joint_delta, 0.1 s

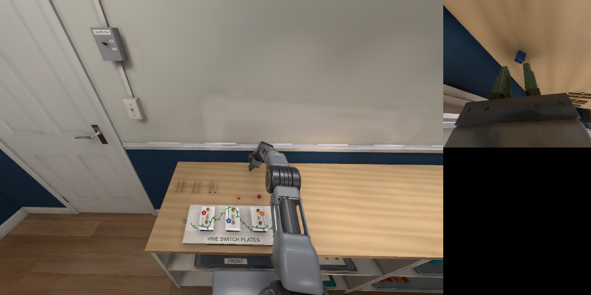R joints 6 67 48 20 50 84, 736 -27 57, 31 22 -93, -94 23 -26, 24. Torso joints 488. Base. Camera 27 167 730, 80 0 -60, 1 -100 0

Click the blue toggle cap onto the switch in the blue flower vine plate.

R491500497457498299500 B500500500
